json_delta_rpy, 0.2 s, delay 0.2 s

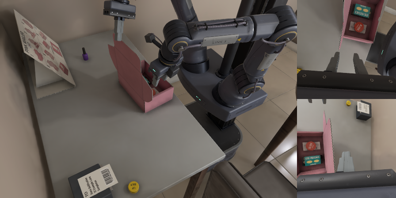R 540 -69 343, 34 41 -85, 91 10 41, 0. L 466 123 253, 3 -29 -96, -97 -24 4, 35. Base. Camera 784 627 800, -32 -59 -74, -88 47 1

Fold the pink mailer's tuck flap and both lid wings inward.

{"right": {"position": {"x": -0.8, "y": 0.0, "z": 0.4}}, "left": {"position": {"x": 0.2, "y": 0.2, "z": 0.2}, "rotation": {"roll": -0.1, "pitch": 0.2, "yaw": 0.0}}}
